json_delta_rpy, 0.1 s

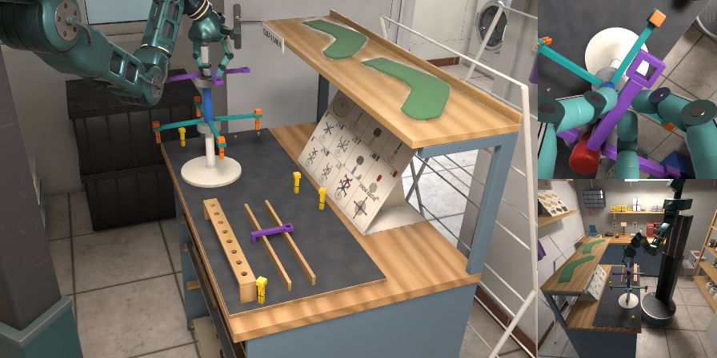R 612 30 347, 4 -2 -100, -75 66 -4, 12, tips 0 -18 153, 11 6 152, -10 6 152. Base. Camera -533 -722 834, 77 39 -51, 46 -89 1

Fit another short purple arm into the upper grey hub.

{"arm": {"position": {"x": -0.1, "y": 0.0, "z": -1.2}, "grip": 0.00}}
